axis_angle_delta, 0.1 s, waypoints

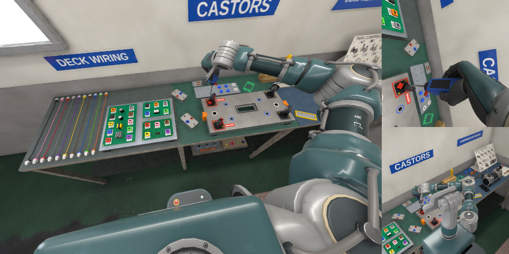R 650 -219 297, 31 -42 -85, 84 54 4, 36, tips 9 22 124, 21 71 125, 4 73 126, -12 75 122, -27 88 110. Base. Head -10 60. Camera 121 -16 717, 49 -8 -87, -17 -98 0

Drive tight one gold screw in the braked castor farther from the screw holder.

position: -7.7 0.3 0.4; rotation: -0.04 -0.02 -1.00 12.2; gripper: 2.1; thumb: 0.3 4.1 -1.7; index: -0.1 -2.3 -0.8; middle: 0.1 -1.5 -0.5; ring: 0.1 -0.7 -0.2; little: 0.0 0.0 0.0
base: 0.0 0.0 0.0
head: 0.1 -0.1
